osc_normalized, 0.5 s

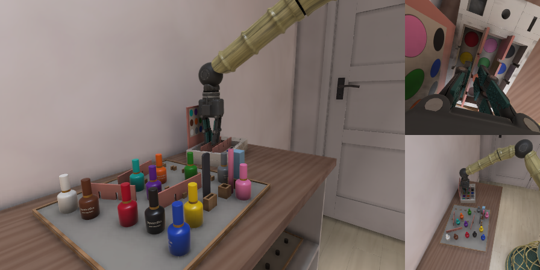R 761 -617 70, 0 0 -100, -100 0 0, 17. Camera 433 110 256, 44 -87 -21, -90 -44 -3

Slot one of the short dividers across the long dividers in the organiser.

[-0.052, 0.421, 0.205, 0.000, 0.000, 0.000, 0.80]
